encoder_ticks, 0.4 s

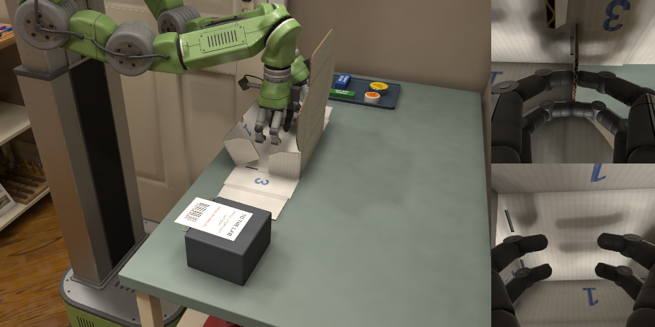R joints -23 -11 68 45 47 -129 -21, 483 -28 45, 0 1 -100, -1 100 1, 48, tips 18 -32 131, 18 32 131, -18 32 131, -18 -32 131. L joints -15 -24 54 79 21 -95 -47, 545 109 57, 51 0 -86, -1 100 -1, 0, tips 18 8 130, 18 -6 131, -18 -5 129, -18 5 128. Torso joints 752. Base. Camera 775 -931 597, -31 77 -55, 93 38 0
1790,1927,2824,2565,2580,579,1804,48,18,-32,131,18,32,131,-18,32,131,-18,-32,131,1879,1772,2665,2949,2284,971,1518,0,18,8,130,18,-6,131,-18,-5,129,-18,5,128,752,0,0,2048

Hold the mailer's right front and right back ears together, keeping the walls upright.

1857,1888,2918,2568,2650,476,1808,38,18,-26,130,18,26,130,-18,25,130,-18,-26,130,1877,1758,2657,2950,2275,987,1515,0,18,-3,122,18,14,115,-18,13,117,-18,-13,116,751,0,0,2048
